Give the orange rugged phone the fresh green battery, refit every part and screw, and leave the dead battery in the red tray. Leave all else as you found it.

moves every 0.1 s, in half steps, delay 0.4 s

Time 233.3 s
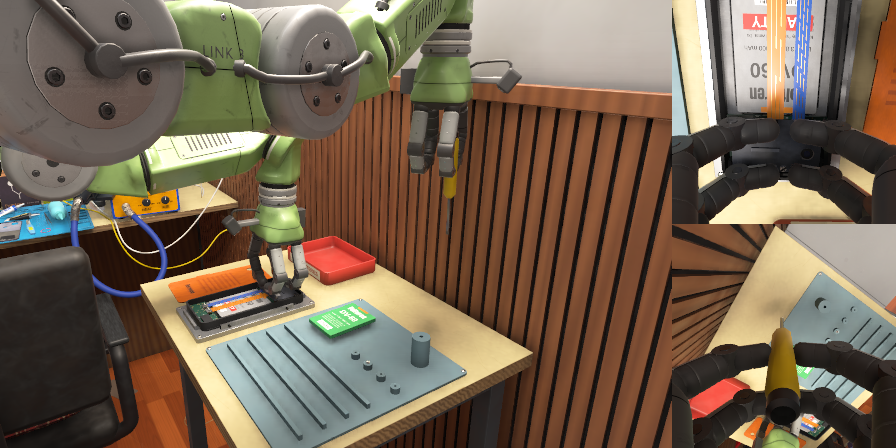C520 R532539407500600500461500408011t518486630i518513630m482506629r482494629e487504350 L474594435494600496447500585005t518510631i518489631m482490630r482511631e413529394

Lm500502498
hold
Lm500503498
hold
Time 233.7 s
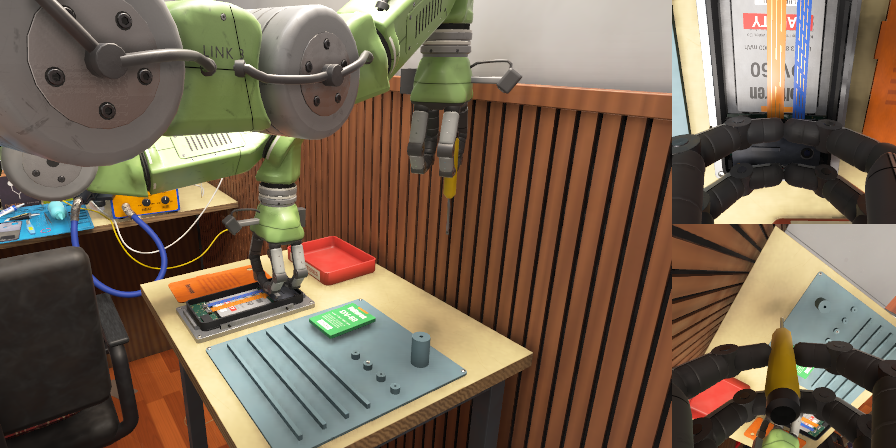C520 R532539407500600500461500408011t518486630i518513630m482506629r482494629e487504350 L474594435494600497447500585000t518506632i518493632m482493631r482508632e413529394

hold
hold
L498494498
L498488498
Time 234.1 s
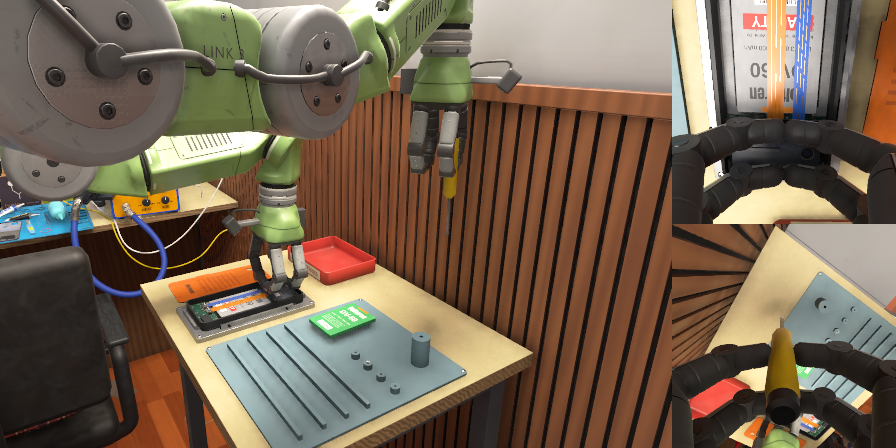C520 R532539407500600500461500408011t518486630i518513630m482506629r482494629e487504350 L474594435494600496447500585000t518507630i518493630m482492630r482508631e413529394

hold
hold
hold
L500498500
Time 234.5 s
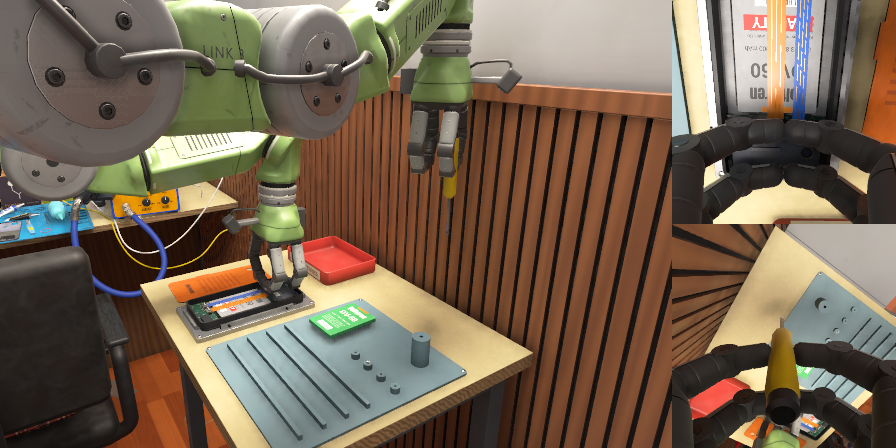C520 R532539407500600500461500408011t518486630i518513630m482506629r482494629e487504350 L474594435494600496447500585000t518507630i518493630m482492630r482508631e413529394

hold
hold
hold
L504488488
L513482472
